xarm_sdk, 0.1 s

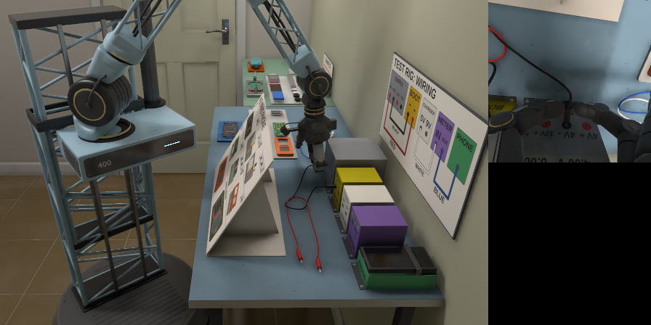R 412 515 48, 3 11 -99, -84 54 3, 13, tips 0 -19 158, 30 122 159, 0 17 160, -30 123 159. Base. Camera 1170 -339 683, -70 53 -49, 60 80 1
arm.set_servo_cartesian([412.4, 514.5, 48.3, 178.2, 6.4, -122.7])
arm.set_gripper_position(73)
arm.move_thumb(0.0, -19.3, 157.9)
arm.move_index(30.3, 122.1, 159.3)
arm.move_middle(0.0, 17.1, 160.0)
arm.move_ring(-30.3, 122.9, 158.7)
base.move(0.0, 0.0, 0.0)

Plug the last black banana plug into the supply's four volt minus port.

arm.set_servo_cartesian([407.8, 508.6, 46.1, 178.1, 8.4, -120.2])
arm.move_thumb(0.0, -19.0, 158.0)
arm.move_index(30.3, 124.4, 157.5)
arm.move_middle(0.0, 17.1, 159.7)
arm.move_ring(-30.3, 125.9, 155.7)
base.move(0.1, 0.0, 0.0)
